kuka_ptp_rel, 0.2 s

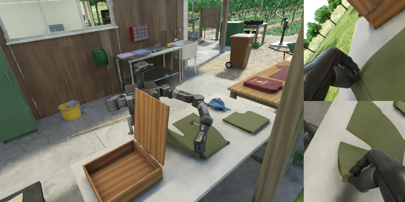R joints 121 13 -88 101 114 -81 -8, 364 36 179, 5 -42 -91, -11 90 -42, 0, tips 15 35 125, 21 50 125, 7 50 126, -13 48 122, -28 49 109. L joints 92 41 -80 63 111 -43 -45, 711 211 78, 29 -15 -94, -58 76 -30, 0, tips 16 -39 125, 21 -54 125, 5 -51 127, -13 -47 121, -28 -48 110. Torso joints 186. Base. Camera 1528 -271 982, -86 21 -47, 28 96 -9

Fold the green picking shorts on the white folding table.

R: PTP_REL {A1 0.16, A2 -0.36, A3 0.02, A4 -0.04, A5 0.02, A6 0.00, A7 0.31}
L: PTP_REL {A1 -0.07, A2 0.40, A3 0.12, A4 0.39, A5 0.10, A6 0.04, A7 -0.06}
SET_base({forward -5.7, left 15.3, turn_left -0.03})
